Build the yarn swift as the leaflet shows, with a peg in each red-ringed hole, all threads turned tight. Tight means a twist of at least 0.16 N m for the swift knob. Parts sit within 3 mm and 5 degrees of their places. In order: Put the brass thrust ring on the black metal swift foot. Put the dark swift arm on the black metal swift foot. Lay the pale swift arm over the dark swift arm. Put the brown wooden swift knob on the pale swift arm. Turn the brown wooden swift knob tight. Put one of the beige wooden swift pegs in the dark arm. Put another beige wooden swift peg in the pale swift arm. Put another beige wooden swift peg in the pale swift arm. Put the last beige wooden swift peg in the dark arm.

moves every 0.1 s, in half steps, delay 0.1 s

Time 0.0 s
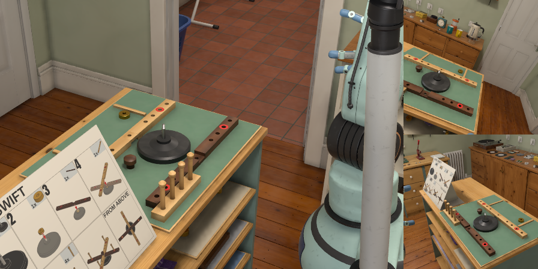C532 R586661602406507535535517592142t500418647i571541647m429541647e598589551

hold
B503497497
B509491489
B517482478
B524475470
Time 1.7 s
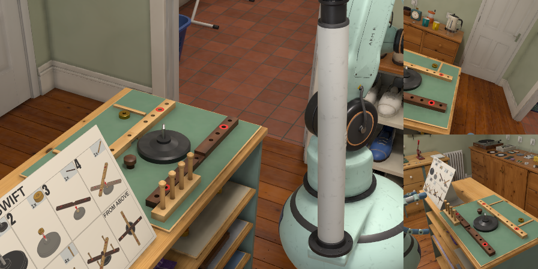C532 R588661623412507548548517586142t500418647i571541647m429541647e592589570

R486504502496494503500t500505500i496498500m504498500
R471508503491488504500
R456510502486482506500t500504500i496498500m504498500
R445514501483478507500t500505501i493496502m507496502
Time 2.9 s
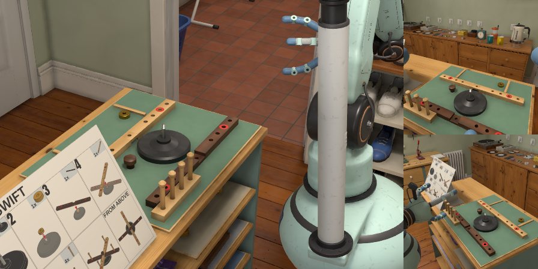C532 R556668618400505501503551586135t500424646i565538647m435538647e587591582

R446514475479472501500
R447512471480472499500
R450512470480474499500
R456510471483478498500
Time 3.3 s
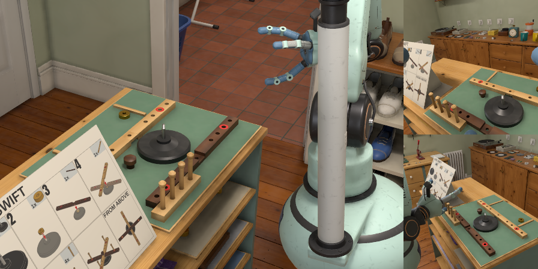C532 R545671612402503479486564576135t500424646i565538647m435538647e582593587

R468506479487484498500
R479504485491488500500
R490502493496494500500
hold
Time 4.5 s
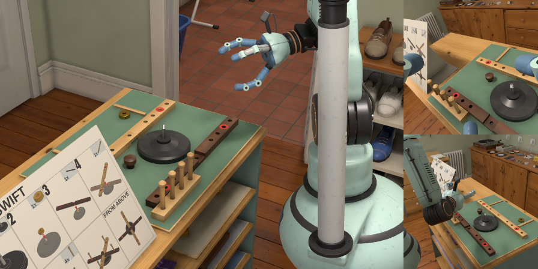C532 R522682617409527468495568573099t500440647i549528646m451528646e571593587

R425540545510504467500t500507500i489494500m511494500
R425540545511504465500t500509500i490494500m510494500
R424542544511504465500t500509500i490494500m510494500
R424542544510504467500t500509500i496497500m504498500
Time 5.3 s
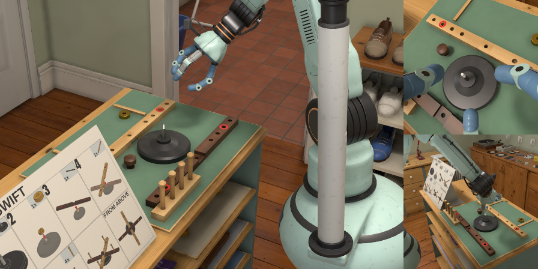C532 R487703637438575478529549582055t500463646i530517646m470517646e552599590

R421546545512504468500t500506499i493496498m507496498
R424546544512504468500t500502501i503502501m497502501
R425546542510502467500
R425548541510502467500
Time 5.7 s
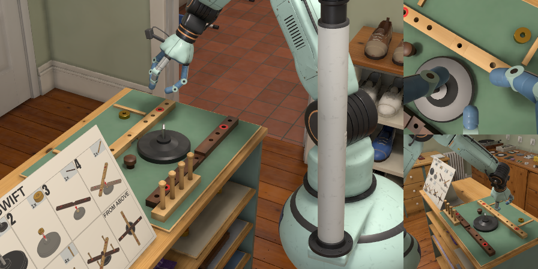C532 R473713646455588484540535585050t500466647i528516646m472516646e542605595

R425550542513504466500
R425550542513504466500
R425550541512502468500
R431552539511502470500
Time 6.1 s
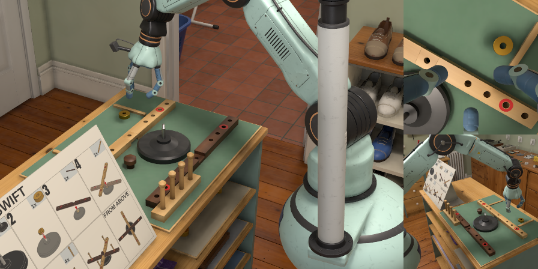C532 R457724655479598492548517586055t500464647i530518647m470518647e526621602

R437548535512502472500
R453538526509502478500
R469524516506500488500
R486512511503500495500
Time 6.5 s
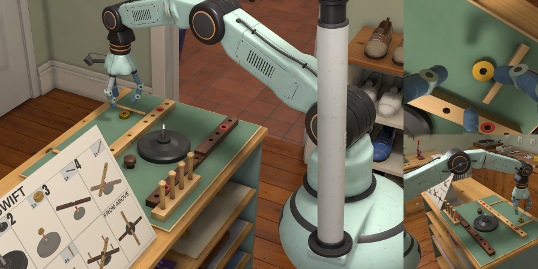C532 R446733662498600499551502586055t500464647i530518647m470518647e511646607

R496504503501500498500
R500500500
hold
R502502501t500502500i499499500m501499500
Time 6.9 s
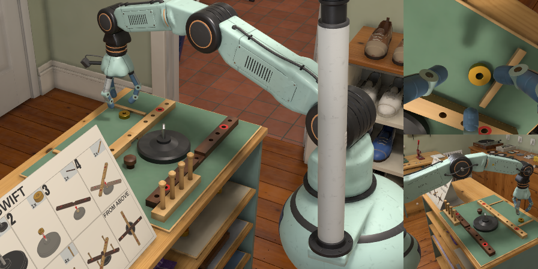C532 R445734663500600500550500586055t500464647i530518647m470518647e509652607

R511518510500502500500t500506498i494496498m506496498
R519534516502504501500t500504500i497498500m503498500
R515546514t500506498i493496498m507496498
R507550508t500499501i501501501m499500501
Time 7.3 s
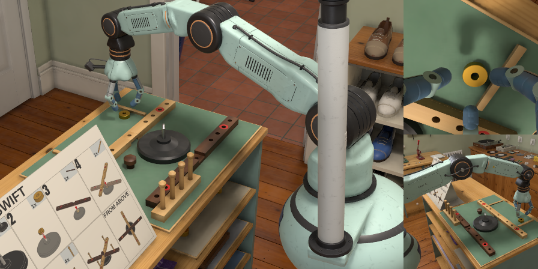C532 R447739665500600500552500586046t500469646i527515646m473515646e510652608

R503544504i501501501m499501501
R502532501t500498501
R500516500
hold
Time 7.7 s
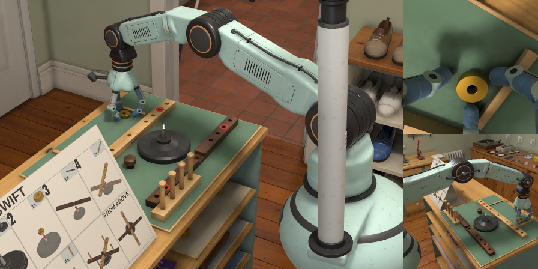C532 R448747666500600500552500585046t500469647i527516647m473516647e509656610

Rm499500500
R500502500t500507500i495497500m505497500
Rt500513500i489494500m510494500
Ri490494500m510494500
Ri495497500m505497500
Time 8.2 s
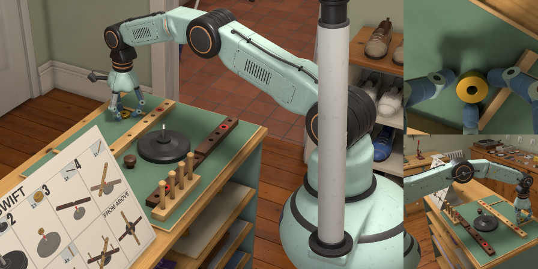C532 R448747666500600501552500586036t500475647i523513647m477514647e509656610

Rt500502499i497498499
Rt500508496i490494495m509495496
Rt500514494i483490491m516491492
Rt500516493i481488489m518489490
Rt500516492i479487488m520489489
Rt500516492
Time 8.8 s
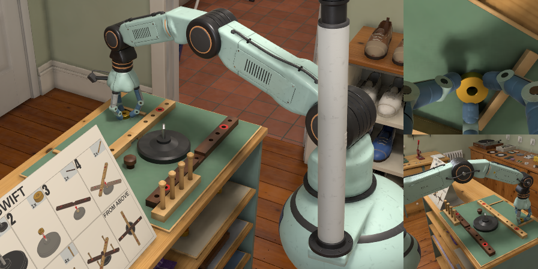C532 R448747666500600501552500586027t500480647i519512647m481511646e509656610

hold
hold
R501480498500502500500
R505458496502506501500
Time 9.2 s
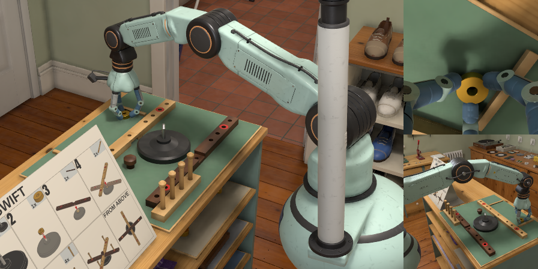C532 R448747666500600501552500585026t500481646i519512647m481511646e509656610

R514442482504516506500
R526438466506526510500
R539440450506530510500i479486487m520490489
R545450442504532509500
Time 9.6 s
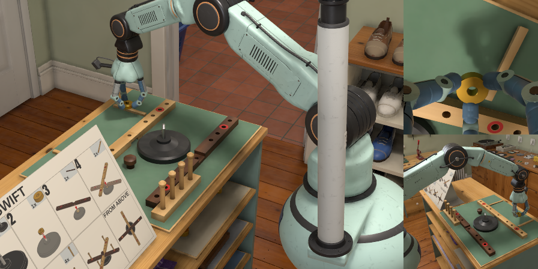C532 R453733659494600506566500575026t500481646i519512647m481511646e516633603

R549458435503534508500
R553464431499534506500
R554468429495532502500
R554474429494534499500
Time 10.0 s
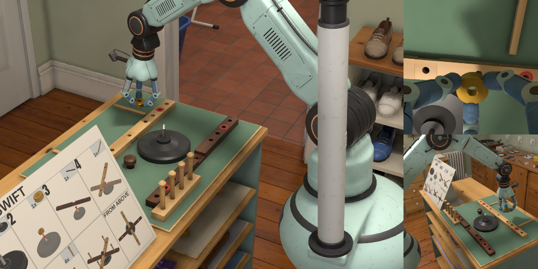C532 R463726646490599509581503559026t500481646i519512647m481511646e523618594

R553480431491534495500
R552484432490532493500
R549488435488530492500
R543492441489526490500
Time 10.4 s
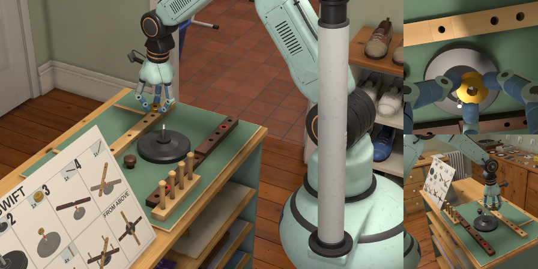C532 R476721629495600504594503534026t500481646i519512647m481511646e533605583

R533498456491520491500
R521500472494512495500
R509500487497506496500
hold
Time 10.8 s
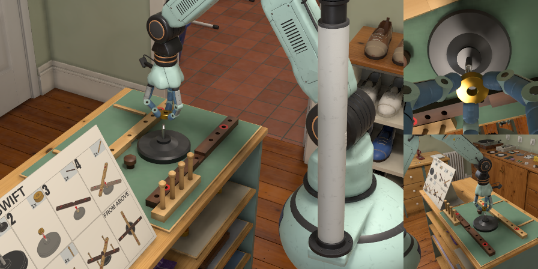C532 R481720623499600501597500524026t500481646i519512647m481511646e535602581

R500500500
hold
R499502502
R493514501502500501500
R488524501504500500500
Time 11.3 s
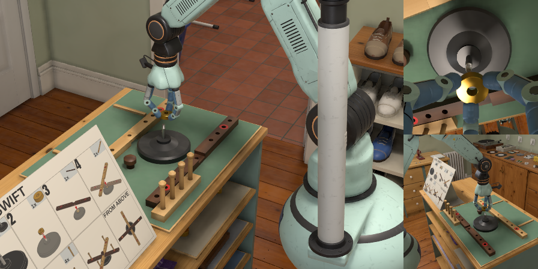C532 R481721622500600501597500523026t500481646i519512647m481511646e534603581

R490526502
R495522502
R500522500i479485487m520491490
R501524498
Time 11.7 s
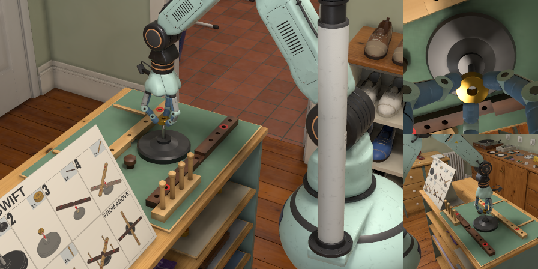C532 R479726623500600503597499523026t500481646i519512647m481511646e531605583

R500526500
R500528500
R500532500
R500534500
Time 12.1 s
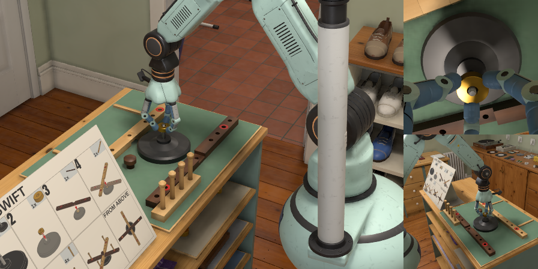C532 R479732623500600503597499524026t500481646i520511647m482512646e529607584

R500530500
R500520500
R500510500i478487487m518489490
hold
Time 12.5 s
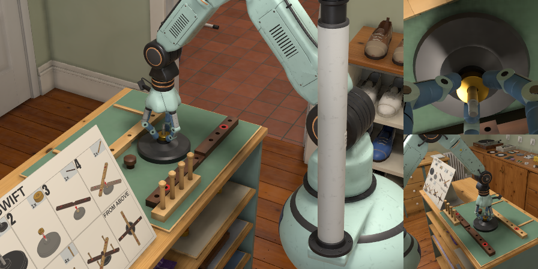C532 R479738623500600503597499524026t500481646i520511647m482512646e526610586

hold
Rt500508497i488493495m509495496
Rt500499500i500499500m501500500
Rt500498500i502501500m498501500
Rt500496500i503502500m497502500
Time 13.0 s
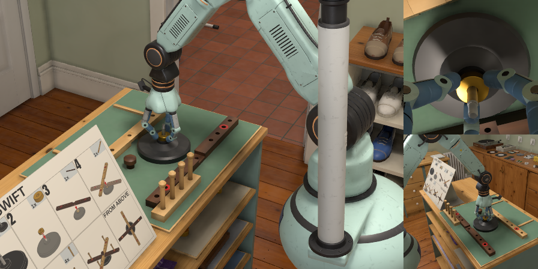C532 R479738623500600503597499524030t500478647i522512647m481512646e526610586

Rt500489500i508505500m491505500
Rt500487499i509506499m489506500
Rt500491500i506504500m493503501
Rt500497500
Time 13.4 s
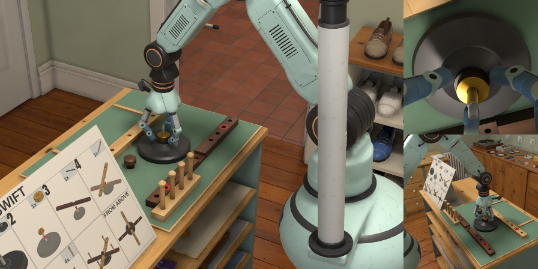C532 R479738623500600503597499524052t500466646i530517647m472517646e526610586

hold
Ri499500500
R500488500
R500468500
R505452498503506504500t500494500i505503500m494503500
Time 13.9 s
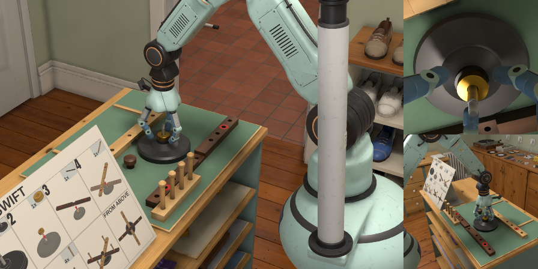C532 R479735623500600503597499524052t500466647i529517647m471517647e528609585

R515446497504514509500
R528452494507522513500
R542464492506528514500
R552476491503530515500
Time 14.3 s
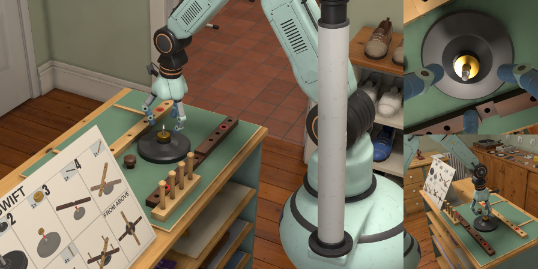C532 R483726622493600507599506511064t500460647i534520647m465520647e535602581

R559488490502530514500
R561500491501532512500
R562510489498534508500
R559520490495532504500
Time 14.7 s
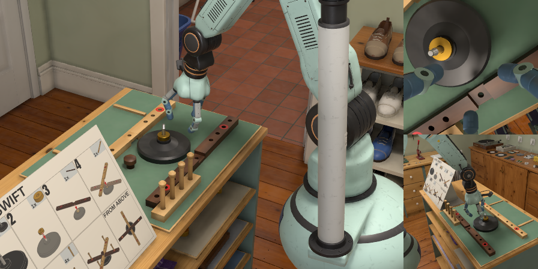C532 R496724620485598511598516487064t500460647i534520647m465520647e546595575

R556528491492532503500
R548536493489532499500
R539540495488528494500
R527536496490522493500
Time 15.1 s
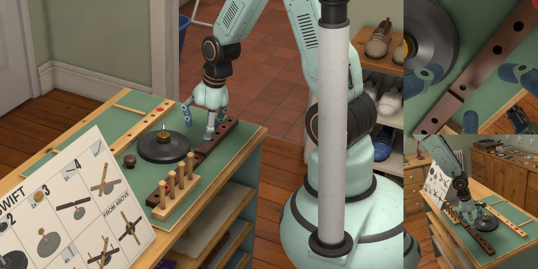C532 R507730617486599509592516463064t500460647i535520647m465520647e548595576

R518526496492516494500
R510514498496510495500
R504506500
R500502500
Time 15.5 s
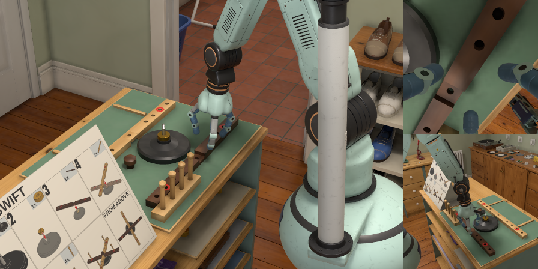C532 R511735617491599505588510453064t500460647i535520647m465520647e545597580

hold
hold
R500516509
R501530516498500499500
R500536513
